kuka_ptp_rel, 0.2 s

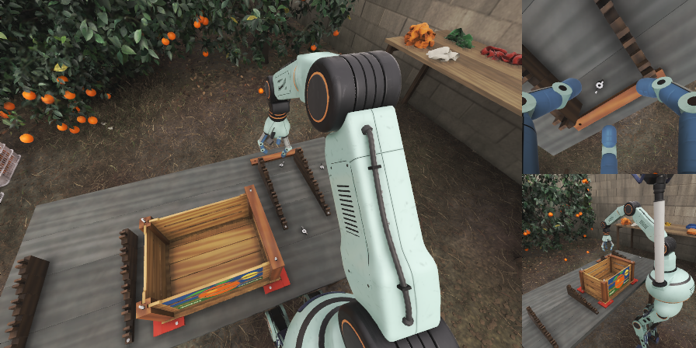R joints 5 38 78 0 57 -29, 572 -51 149, -1 -1 -100, 92 40 -2, 65, tips 0 -41 146, 35 20 146, -35 21 146. Torso joints 277. Base. Head -18 52. Camera 44 186 721, 59 -20 -79, -32 -95 0

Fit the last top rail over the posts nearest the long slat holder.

PTP_REL {A1 2.04, A2 8.22, A3 -13.02, A4 0.81, A5 4.24, A6 6.05}
GRIP(65.7)
